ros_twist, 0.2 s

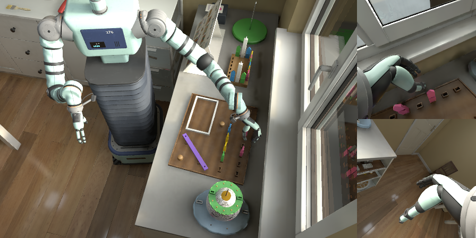R 457 -100 238, 0 0 -100, 100 0 0, 81, tips 13 -10 103, 18 89 104, 3 90 105. L 496 652 166, 47 -12 -87, -24 -97 0, 26, tips 13 -20 104, 18 -59 105, 3 -59 105. Base. Camera 1124 333 1405, -52 -1 -85, 4 100 -3

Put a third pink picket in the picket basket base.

right_twist: {linear: {x: 0.000, y: 0.000, z: 0.000}, angular: {x: 0.00, y: 0.00, z: 0.00}}
right_gripper: {position: 0.081}
right_thumb: {thumb_x: 0.000, thumb_y: 0.000, thumb_z: 0.000}
right_index: {index_x: 0.000, index_y: 0.000, index_z: 0.000}
right_middle: {middle_x: 0.000, middle_y: 0.000, middle_z: 0.000}
left_twist: {linear: {x: 0.043, y: -0.074, z: -0.123}, angular: {x: -0.01, y: -0.04, z: -0.28}}
left_gripper: {position: 0.027}
left_thumb: {thumb_x: 0.000, thumb_y: 0.000, thumb_z: 0.000}
left_index: {index_x: 0.000, index_y: 0.000, index_z: 0.000}
left_middle: {middle_x: 0.000, middle_y: 0.000, middle_z: 0.000}
cmd_vel: {linear: {x: 0.000, y: 0.000}, angular: {z: 0.00}}
